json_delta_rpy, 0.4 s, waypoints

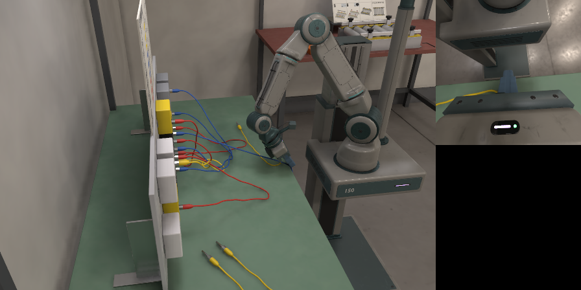R 50 -248 17, -1 58 -82, 100 -1 -1, 0. Base. Camera 1192 -649 821, -85 10 -52, 13 99 -2

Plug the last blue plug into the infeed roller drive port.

{"arm": {"position": {"x": 0.7, "y": -1.9, "z": -2.8}, "rotation": {"roll": -0.6, "pitch": -0.2, "yaw": -0.1}}}
